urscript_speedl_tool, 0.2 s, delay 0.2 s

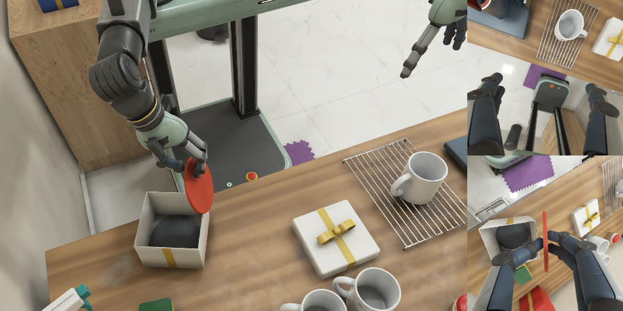R -105 631 467, 37 93 -2, 93 -37 -7, 1, tips 0 -9 143, 12 10 146, -12 9 145. L 379 538 669, 0 100 0, -80 0 -60, 126, tips 0 75 145, 12 -74 147, -12 -74 147. Camera 838, -3 79 62, 100 4 0

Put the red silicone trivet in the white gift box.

speedl(in_tool([-0.023, -0.033, -0.016, 0.09, -0.03, 0.02]), a=5) # right
rq_move(255) # right
set_thumb([0.000, 0.000, 0.000]) # right
set_index([0.000, 0.000, 0.000]) # right
set_middle([0.000, 0.000, 0.000]) # right
speedl(in_tool([0.000, 0.000, 0.000, 0.00, 0.00, 0.00]), a=5) # left
rq_move(0) # left
set_thumb([0.000, 0.000, 0.000]) # left
set_index([0.000, 0.000, 0.000]) # left
set_middle([0.000, 0.000, 0.000]) # left
